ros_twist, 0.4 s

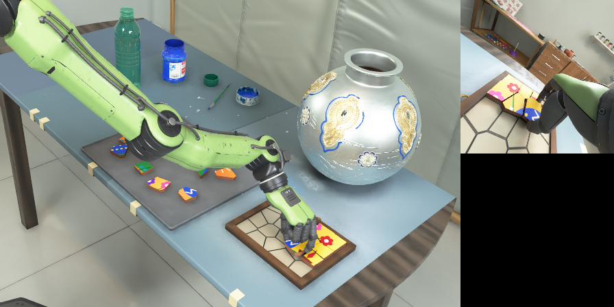R 280 -699 37, -9 -15 -98, -45 -87 18, 29, tips 15 16 124, 15 75 125, 6 45 63, -10 42 56. Base. Camera -671 -813 932, 78 24 -58, 35 -93 8

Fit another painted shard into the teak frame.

twist: {linear: {x: 0.004, y: -0.006, z: -0.005}, angular: {x: 0.02, y: -0.03, z: 0.00}}
gripper: {position: 0.028}
thumb: {thumb_x: -0.002, thumb_y: -0.037, thumb_z: 0.005}
index: {index_x: -0.004, index_y: 0.034, index_z: 0.006}
middle: {middle_x: 0.000, middle_y: 0.000, middle_z: 0.000}
ring: {ring_x: 0.000, ring_y: -0.002, ring_z: 0.000}
cmd_vel: {linear: {x: 0.000, y: 0.000}, angular: {z: 0.000}}
